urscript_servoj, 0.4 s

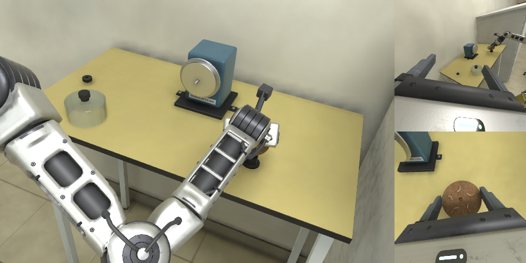R joints -39 43 62 102 73 -61 153, 309 -625 922, 72 -15 -68, -13 -99 8, 88. L joints 32 31 27 132 -74 87 -34, 347 189 1221, 40 -91 -7, -84 -33 -43, 110. Torso joints 405. Camera -350 -518 1436, 79 3 -61, 9 -99 7
servoj([-0.6862, 0.7488, 1.0763, 1.7853, 1.2715, -1.0695, 2.6739]) # right
rq_move(52) # right
servoj([0.5546, 0.5363, 0.4629, 2.2979, -1.2963, 1.5205, -0.5930]) # left
rq_move(0) # left
set_torso([0.405])

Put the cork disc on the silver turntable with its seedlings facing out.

servoj([-0.6553, 0.6319, 1.0360, 1.8850, 1.2820, -0.8992, 2.4054]) # right
rq_move(75) # right
